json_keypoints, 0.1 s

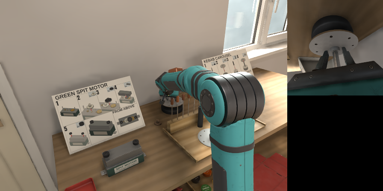R 818 -183 77, 46 -41 -79, 66 75 0, 44. Base. Camera -115 296 651, 85 -27 -46, -34 -94 -8
{"arm": {"points": [763.0, -134.5, 171.1, 797.3, -207.3, 76.6, 839.4, -159.5, 76.5]}, "base": [0.0, 0.0, 0.000]}

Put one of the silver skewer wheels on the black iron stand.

{"arm": {"points": [763.2, -134.0, 170.5, 794.6, -210.2, 76.0, 842.5, -155.9, 75.9]}, "base": [0.0, 0.1, 0.000]}
